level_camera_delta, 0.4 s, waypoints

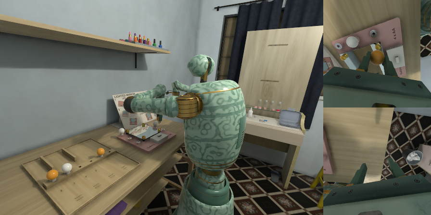R 138 356 1332, 0 100 1, 25 -1 97, 62. L 1 365 1052, 1 100 -2, 38 -2 -92, 36. Base. Camera 500, 1 26 97, 100 -5 0

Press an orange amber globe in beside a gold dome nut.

R500500500 L534539539502519500490 B500500500
